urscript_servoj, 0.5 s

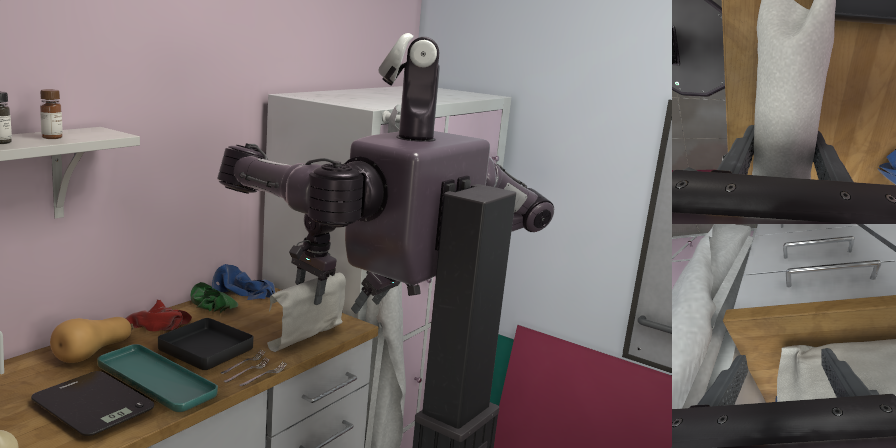R joints -36 63 -36 144 30 -62 40, 291 -203 983, 50 0 -87, 0 100 0, 80. L joints 90 -5 -108 89 -72 -8 94, 399 -94 1004, 13 0 -99, 99 0 13, 55. Torso joints 883. Base. Camera -764 1255 1708, 60 -75 -27, -77 -64 6
servoj([-0.6217, 1.0914, -0.6226, 2.5081, 0.5312, -1.0780, 0.6950]) # right
rq_move(70) # right
servoj([1.5640, -0.0858, -1.8853, 1.5521, -1.2603, -0.1365, 1.6406]) # left
rq_move(126) # left
set_torso([0.883])
set_base([0.000, 0.000, 0.0000])

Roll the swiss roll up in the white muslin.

servoj([-0.6231, 1.0941, -0.6198, 2.5126, 0.5303, -1.0813, 0.6966]) # right
servoj([1.6741, -0.0910, -1.8893, 1.6145, -1.2598, -0.0820, 1.7050]) # left
rq_move(133) # left
set_torso([0.882])
set_base([0.000, 0.000, 0.0001])
